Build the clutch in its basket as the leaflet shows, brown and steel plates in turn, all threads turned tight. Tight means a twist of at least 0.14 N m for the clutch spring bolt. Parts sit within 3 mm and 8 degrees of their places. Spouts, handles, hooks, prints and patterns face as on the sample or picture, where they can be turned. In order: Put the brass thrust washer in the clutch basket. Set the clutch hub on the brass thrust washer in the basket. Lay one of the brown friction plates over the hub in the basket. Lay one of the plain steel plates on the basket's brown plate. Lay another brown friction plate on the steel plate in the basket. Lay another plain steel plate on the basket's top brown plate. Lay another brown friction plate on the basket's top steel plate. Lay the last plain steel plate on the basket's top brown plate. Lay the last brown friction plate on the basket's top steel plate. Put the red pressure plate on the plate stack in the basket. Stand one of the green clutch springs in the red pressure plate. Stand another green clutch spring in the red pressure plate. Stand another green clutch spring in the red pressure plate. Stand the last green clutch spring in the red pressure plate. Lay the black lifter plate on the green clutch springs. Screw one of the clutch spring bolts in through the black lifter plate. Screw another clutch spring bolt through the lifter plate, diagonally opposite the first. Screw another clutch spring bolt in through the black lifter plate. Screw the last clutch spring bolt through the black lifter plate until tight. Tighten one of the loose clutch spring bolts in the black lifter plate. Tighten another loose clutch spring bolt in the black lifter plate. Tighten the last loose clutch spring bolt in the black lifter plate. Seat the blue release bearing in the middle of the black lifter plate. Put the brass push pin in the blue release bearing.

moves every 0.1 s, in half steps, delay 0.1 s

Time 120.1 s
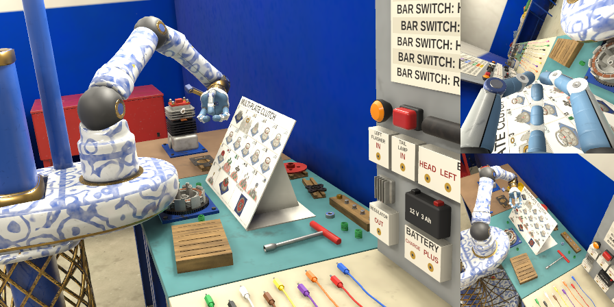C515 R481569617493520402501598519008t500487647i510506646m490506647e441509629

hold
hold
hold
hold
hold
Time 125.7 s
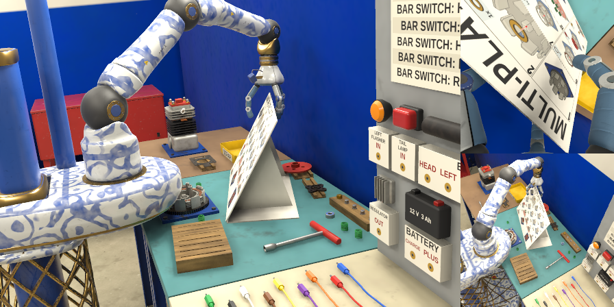C515 R524577651495599491461506592098t500445647i553530647m452528647e468497605

R494470502512488511500t500505500m510494500
R494472500509488510500t500503500m511494500
R496478501506492507500t500504500m510494500
R498486501504494505500t500509500i501500500m511494500
R498494501t500512500m511494500
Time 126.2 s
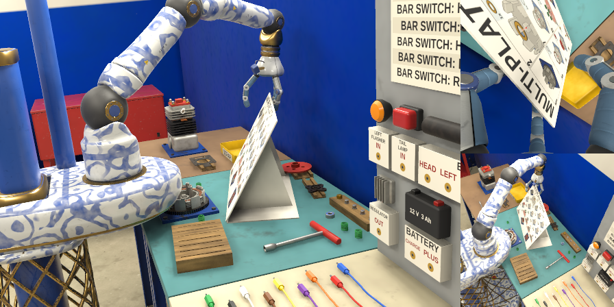C515 R522570652487599498453496588081t500454647i554531646m467519647e470495601

Rt500512500m511494500
Rt500512500m505497500
Rt500512500m505497500
Rt500503499i493496500m505497498
Rt500509496i480489499m516491493
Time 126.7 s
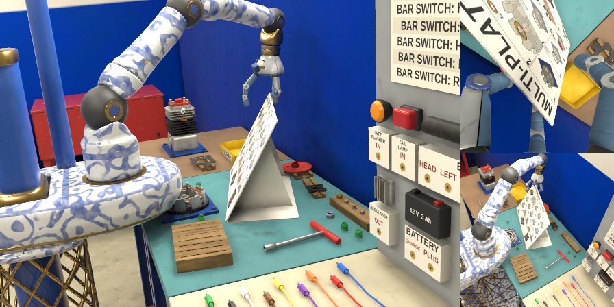C515 R522570652486599498452495587060t500473647i554531646m478513647e470495601

Rt500499500i499500500m500499500
Rt500502501i500500501m500500502
Rt500500502i500500501m499501503
Rt500503501i496498500
Rt500504500m504498500
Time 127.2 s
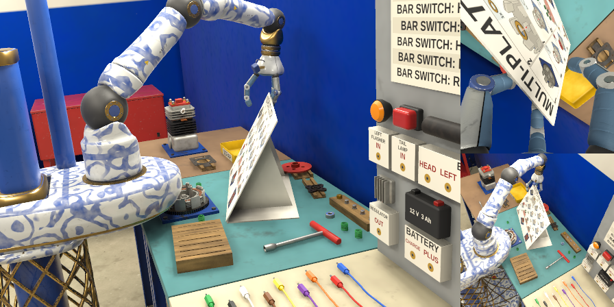C515 R522570652486599498452495587048t500476646i546526647m484510646e470495601

Rt500505500i496498499m504498500
Rt500505500i496498500m504498500
Rt500505500i496497500m504498500
Rt500505500i496497500m504497500
Rt500505500i496497500m504497500
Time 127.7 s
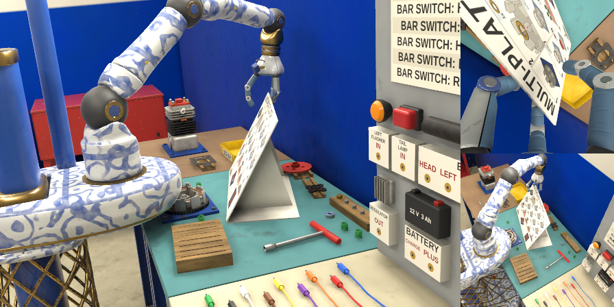C515 R522570652486599498452495587035t500482647i540523647m489507647e470495601

Rt500505500i496498500m504497500
Rt500505500i496498500m505497500
Rt500505500i495498500m505498500
Rt500506500i495497500m504498500
Rt500506500i495497500
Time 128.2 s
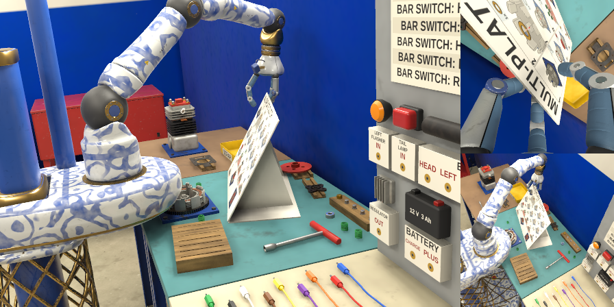C515 R522570652486599498452495587021t500489647i534520647m495503647e470495601

Rt500506500i495497500
Rt500505499i495497500
Ri495497500
Ri495497500
Ri495497500
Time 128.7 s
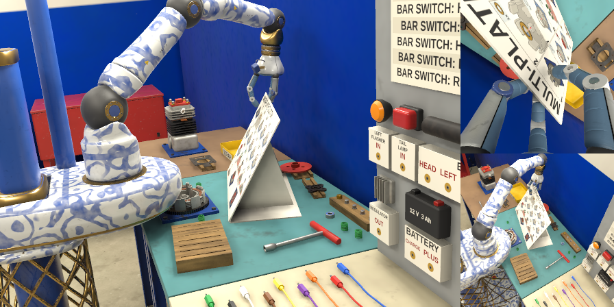C515 R522570652486599498452495587014t500493648i527516647m495505648e470495601

Ri495497500
Ri495497500
Ri495497500
Ri495497500
Ri495497500
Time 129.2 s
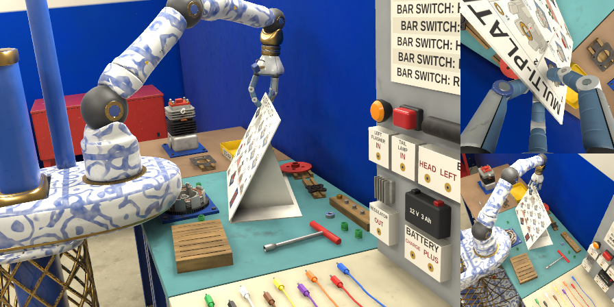C515 R522570652486599498452495587008t500493648i520511647m495505648e470495601

Ri495497500
Ri495497500
Rt500505497i497498498m504495497
Rt500508496i493496496m509493494
R496500499t500511494i490494494m512491492
R491498497500496500500t500512494i489494494m512490491
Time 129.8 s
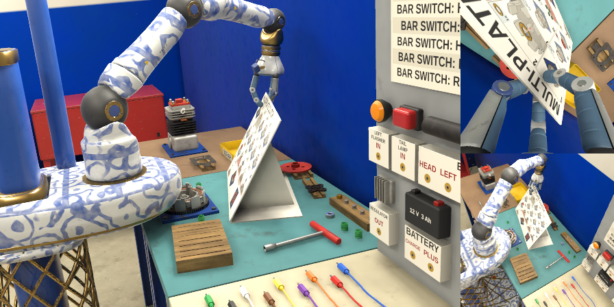C515 R522570652486599498452495587004t500494647i515509646m497505647e470495601

R485498492500492500500t500511494i490494495
R481498491500490500500
R478500488500490500500
R476498488499488498500m511490492
R475498487499488498500
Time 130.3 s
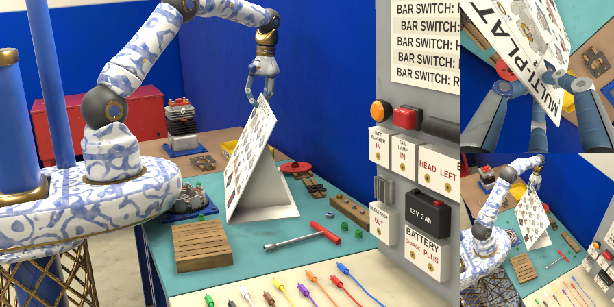C515 R518570650486599497445494583002t500495647i513509646m497505647e468491599

R476498488500488500500
R477500486500488500500
R477500486500488500500
R475498487500488500500
R477498486500488500500
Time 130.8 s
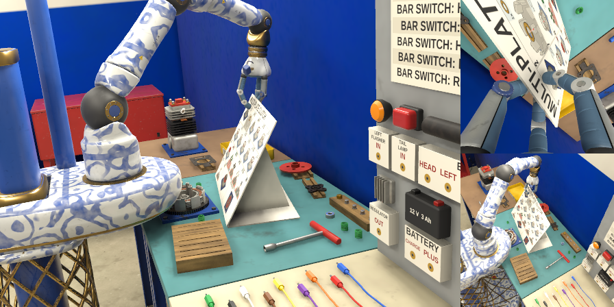C515 R511569646487599496437494577002t500495647i513509646m497505647e464486596

R480498487500488500500
R482500489500490500500
R485500492499492498500
R492498494
hold
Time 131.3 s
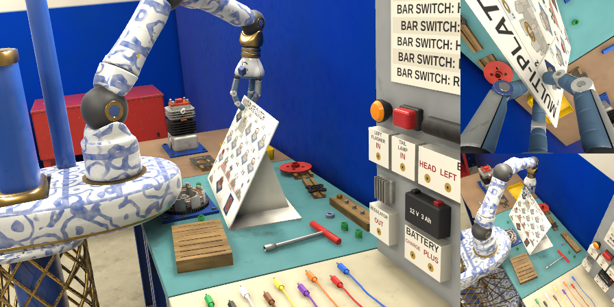C515 R507569644487599495431495572002t500495647i513509646m497505647e460482593

R500498500500498500500
hold
R500500500
Rt500507497i495496497m508493495
Rt500502499i499499499m502498499
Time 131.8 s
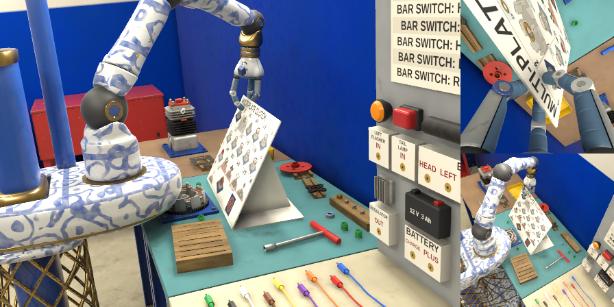C515 R507569644487599495430494571002t500495647i513509646m497505647e460482593

Rt500499500i501500500m499500500
Rt500499500i501501500m499501500
Rt500498499i501501500m499501499
Rt500498499i502501500m498501499
Rt500491499i506503500m491504499
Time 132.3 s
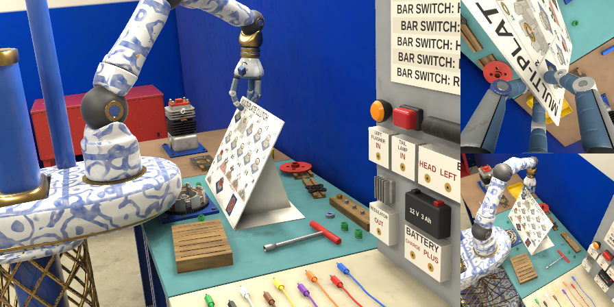C515 R507569644487599495430495571007t500492647i515511646m495506647e460482593

Rt500486500i511505500m485506499
Rt500485500i513506501m485506500
Ri509504500
Ri503501501
Rt500499500i499499500
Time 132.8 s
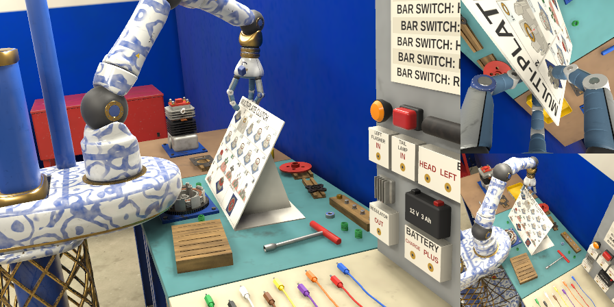C515 R507569644487599495430495571038t500475647i528516646m479513647e460482593

Ri497498500m499500500
Ri496498500
Ri496498500
Ri496498500
hold
R500498500
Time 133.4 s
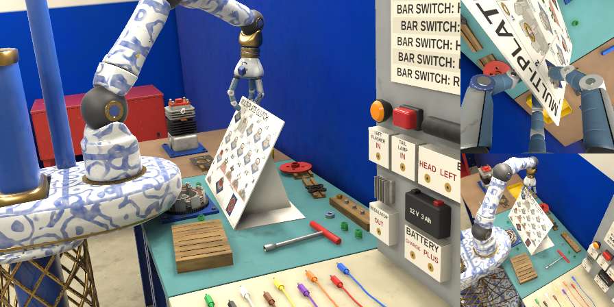C515 R507569644487599495430495571035t500475647i523514647m478513647e460482593

R502494499
R506488500
R513478502
R518472503
R518468505501500498500
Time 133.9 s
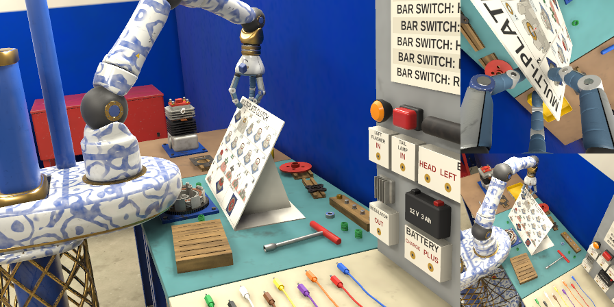C515 R508567644487599495430495571034t500475647i522513647m478513647e460482593

R520466504503500495500
R525462505505498490500
R528462504506496484500
R528462504506494479500
R525466505508494479500
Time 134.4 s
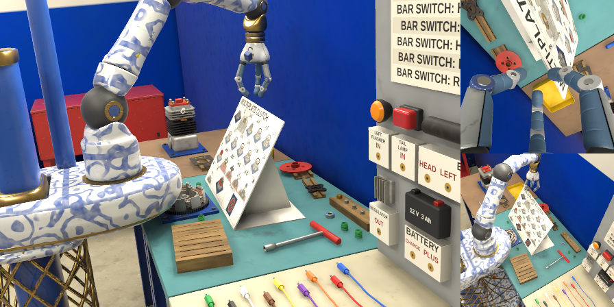C515 R514558645494600498429497570034t500475647i522513647m478513647e460481592

R518474505507496483500
R513484502505496488500
hold
hold
hold
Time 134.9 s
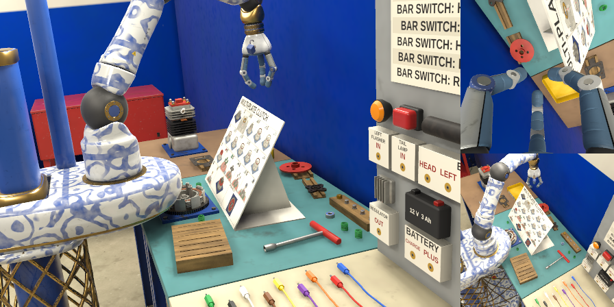C515 R519552646507600503426503567034t500475647i522513647m478513647e456478589

Rt500499500i501500500m499500500
Rt500489503i510505503m491505503
Rt500473505i527515505m474515505
Rt500456502i541523502m461522502
Rt500454497i539523497m460523497
Rt500470495i526515495
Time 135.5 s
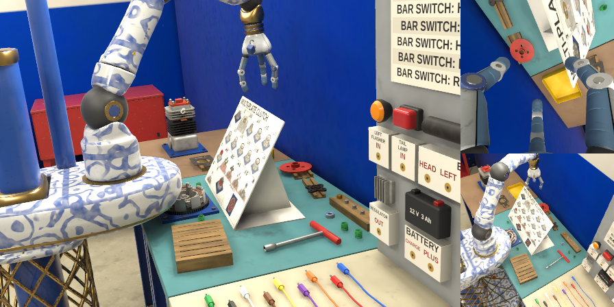C515 R519552646507600503426503567103t500440651i552530652m449529652e456478589

Rt500485496
hold
hold
Rt500500499
Rt500503500i499500500m501500500
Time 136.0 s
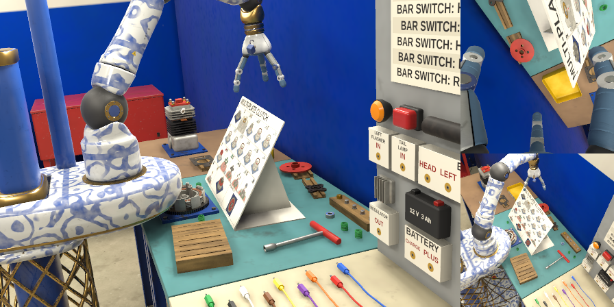C515 R519552646507600503426503567142t500417647i571541647m429541647e456478589

R505498503t500509500i494497499m506497499
R512500505t500513500i490494499m510494499
R524500510t500511500i491495499m509495499
R536502514t500508500i491494500m509495500
R543500518t500506500i489494500m510494500
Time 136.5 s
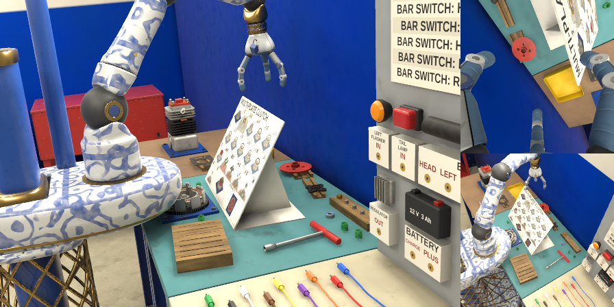C515 R522552648507600503426503567122t500431647i560535646m440535647e458480591

R546502520i489494500m510494500
R547502519500502500500t500505500i490494500m510494500
R545504518t500506500i490494500m510494500
R541510517t500508500i489494500m510494500
R531520514499500498500t500508500i490494497m510494498
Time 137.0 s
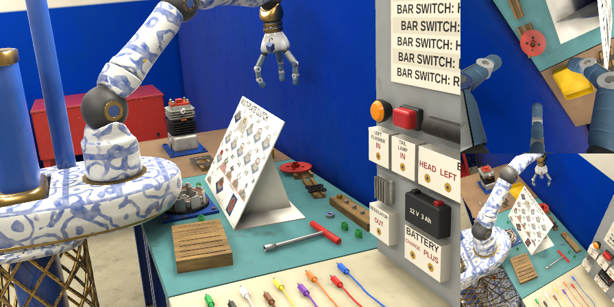C515 R534553652506600502427503568093t500440647i545526647m455526647e468490597

R519534509t500509500i490494493m510494494
R512544505t500509500i490494489m510494490
R506550500t500509500i489494489m511494488
R504554501t500510495i491495492m510494491e500506508
R502554501t500512491i497498497m504498496
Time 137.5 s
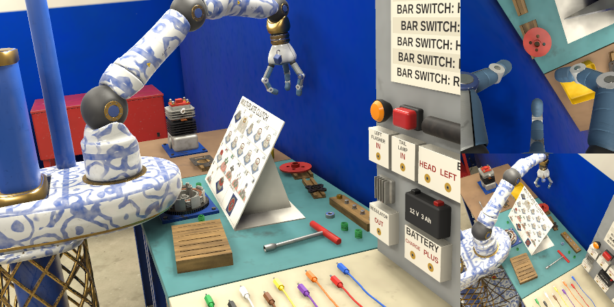C515 R538563654507600502427504568058t500454647i528516635m471517635e473497600

R502554501t500512488i498499499m503498499
R504554499t500512490i498499500
R504556499t500506498i497498499m503498499
R502554501t500495504i499499500m501499500
R502554501t500497501
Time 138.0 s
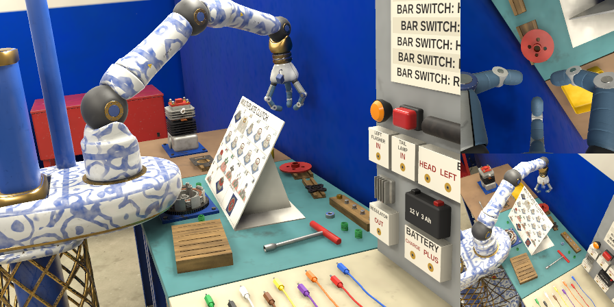C515 R539578655507600502427504568040t500470635i524514632m476514633e474500602

R504556501t500502496
R504556499t500506495
R502554499t500505497
R502552501t500501499i498499499m502499499
R502556501t500501500i500501500m500501500
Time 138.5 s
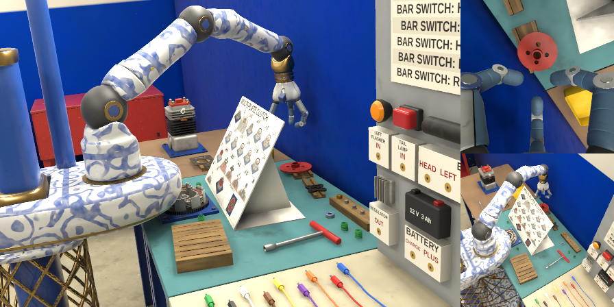C515 R540592655507600502427504568039t500471632i524513633m476513633e477505604

R502556501t500501500
R502556501i501501500m499501500
R502554501
R504552501
R502550499
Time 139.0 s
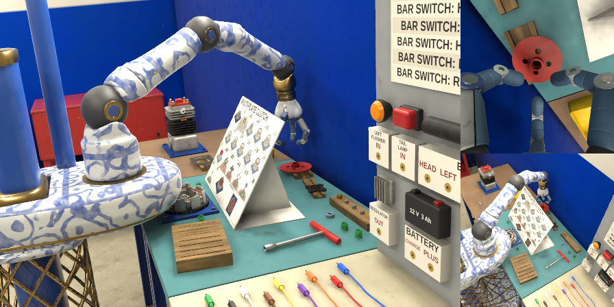C515 R541607655507600502427504568039t500472632i524514632m476514633e480512606

R502538499
R502526499
R502512499
R500504500
hold
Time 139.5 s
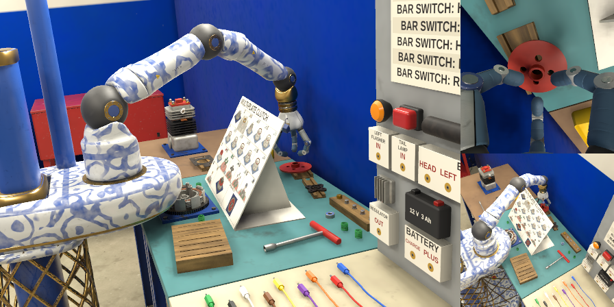C515 R542615655507600502427504568039t500472632i524514632m476514632e482517607

hold
R500504500
R501510502
R503518503
R505526503
R502530501
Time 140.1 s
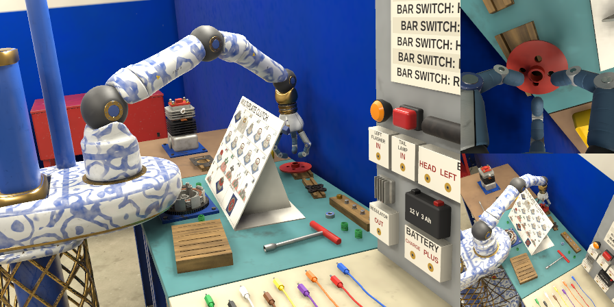C515 R542617656507600502427504568039t500472632i524514632m476514632e482518608

R502528501501498502500
R501522502
R500518500500500500500t500503500i498498500m502498500
R500512500t500502499i498499499m502499499
R500508500t500505498i493496497m507496497
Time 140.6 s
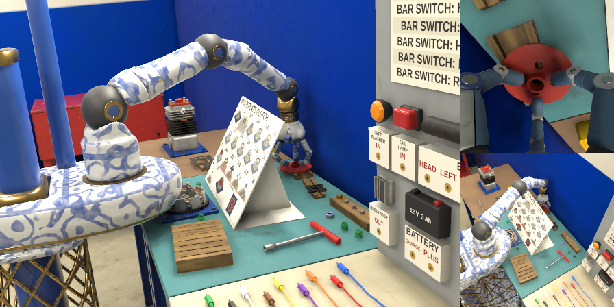C515 R542623656506600502426503567039t500473632i524514632m476514632e484524608

Rt500499500i500500501m501500500
Rt500503499i496497498m505497498
Rt500500502i500500502m500500502
Rt500503501i497498501m503498501
Rt500503501i497499502
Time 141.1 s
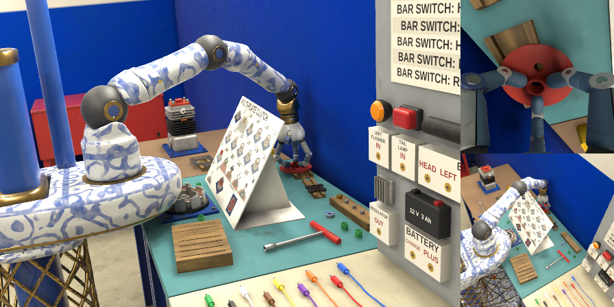C515 R542624656506600502426503567029t500476632i519511632m481511632e484524609

Rt500505500i496498500m504498500
Rt500501500i496497500m499500500
Rt500501499i498498498m502499499
Rt500505497i492495495m508495495
Rt500508495i490494493m511493493
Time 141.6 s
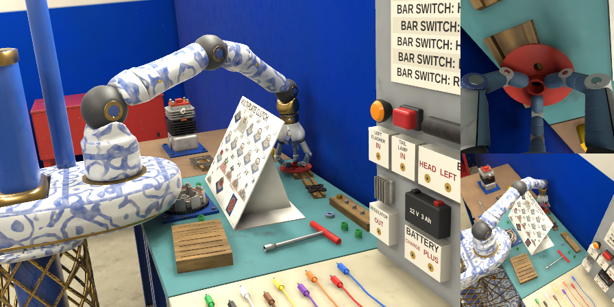C515 R542624656506600502426503567025t500479633i516509633m482510632e484524609

Rt500507496i491495494m510494494
hold
hold
R500496500
R498490499
R495482497
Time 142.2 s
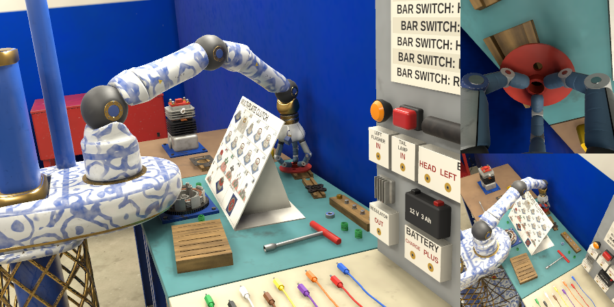C515 R542624656506600502426503567022t500480632i516509632m484510632e484524609

R493474498
R493464498
R493456498t500507496i489495493m509494494
R493438496t500508495i487494491m511493492
R492422494t500509494i486494490m512492491
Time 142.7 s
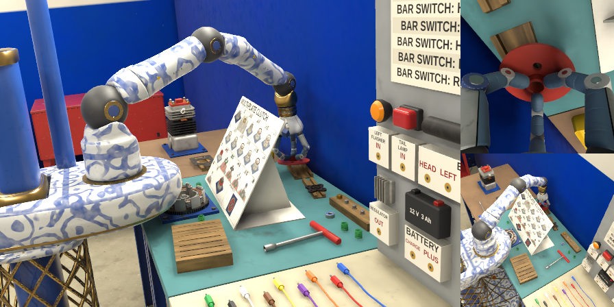C515 R541617656506600502426503567022t500480632i516509632m484509632e482518607

R490410495e476444490
R490402495
R491400497
R492398494
R492398494
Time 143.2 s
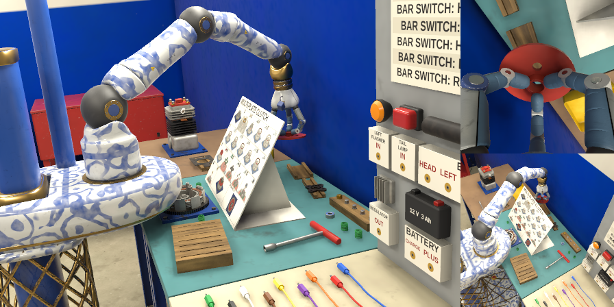C515 R538594654507600502426503567022t500480632i516509632m484509632e476504604

R492398494
R493398496
R490400495
R488402495
R483408493
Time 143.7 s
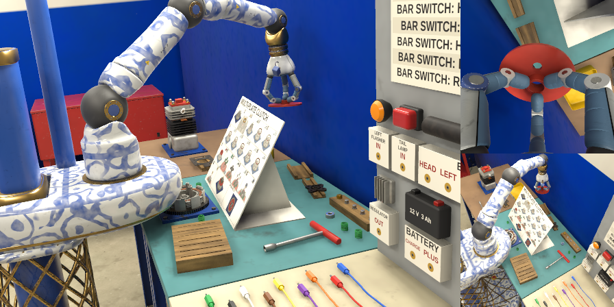C515 R536568653507600502426504567022t500480632i516509632m484509632e471494599

R471424486
R454444480500504500500
R434466474501506502500
R419482466499506502500
R409492462498506501500
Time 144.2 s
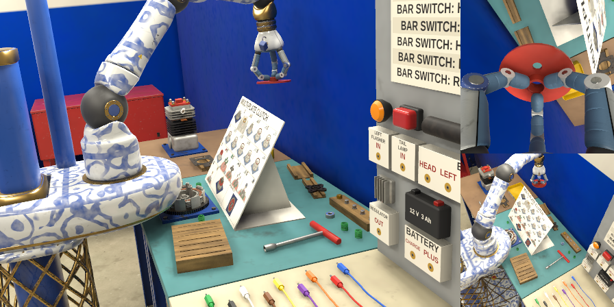C515 R526551649507600502428503569022t500480632i516509632m484509632e462483593

R407496461498508501500
R405498462501508502500
R407500463501506502500
R412506464499506502500
R419516468499506502500
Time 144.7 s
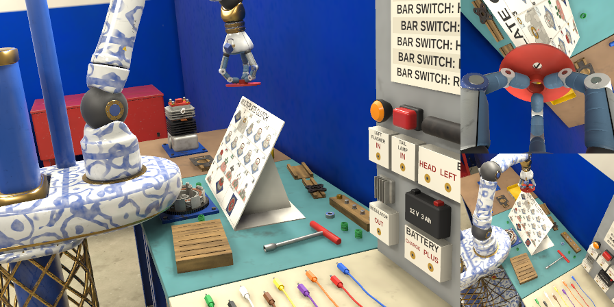C515 R502550639507600502432503573022t500480632i516509632m484509632e444469581

R429532473499506502500
R438546475499506502500
R450560479498504501500
R459572483498504501500
R462580484501504502500
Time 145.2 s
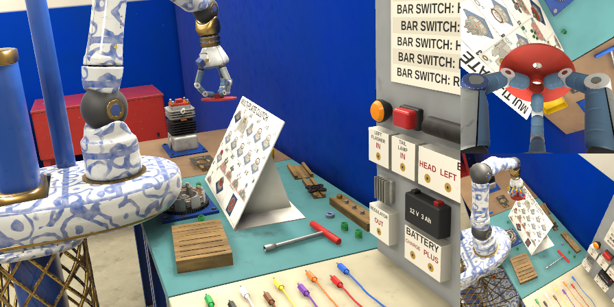C515 R485560632506600501436503577022t500480632i516509632m484509632e434465573

R464582486501504502500
R464580484500504500500
R466580485500506500500
R466578485
R469570486500504500500
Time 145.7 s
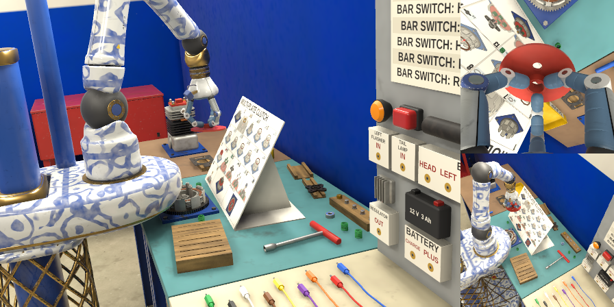C515 R475581628506600501439503579022t500480632i516509632m484509632e436467577

R476552488t500509495i485495490e506510525
R485532492500502500500
R493516496
hold
hold
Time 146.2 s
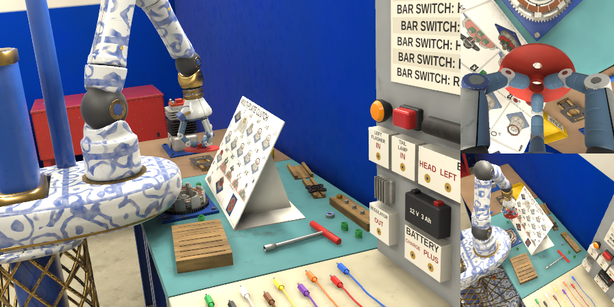C515 R470594626506600501441503581022t500480632i516509632m484509632e438469583

hold
B498498500
R500498500 B493492500
B486483500
B479475501
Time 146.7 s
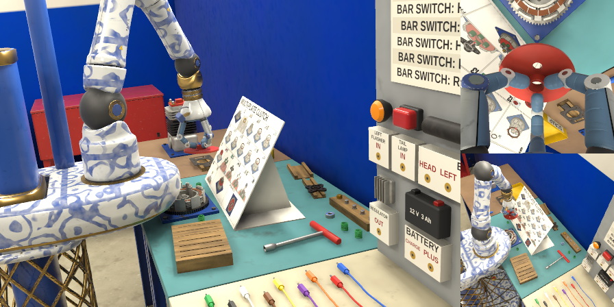C515 R469594624506600501441503581022t500480632i516510632m484509632e438469581

B473470501
B470467500
B470466500
B473468500
B477473501
